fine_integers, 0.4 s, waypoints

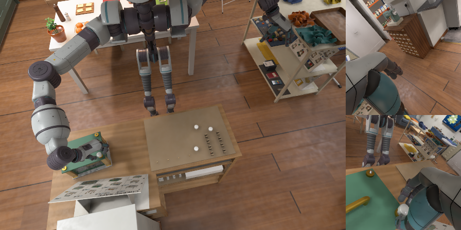R 745 -345 184, 0 0 -100, -63 78 0, 33, tips 21 31 153, 34 85 154, 9 85 155. L 267 739 409, 0 1 -100, -38 -92 -1, 119, tips 22 14 152, 30 -130 154, 6 -130 154. Base. Camera 1173 58 1210, -52 3 -86, 12 99 -4
74482,-34470,18365,10460,-29604,7,3315,2133,3126,15321,3391,8456,15426,874,8505,15461,26688,73905,40933,-30719,6063,85,11900,2153,1360,15192,2990,-12960,15360,580,-13013,15448,0,0,0

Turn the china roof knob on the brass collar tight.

74573,-34531,18395,10260,-29695,82,2040,2146,3817,15323,3391,7828,15430,873,7694,15466,26712,73938,40942,-30723,6065,84,11900,2153,1360,15192,2990,-12960,15360,580,-13013,15448,7,8,1
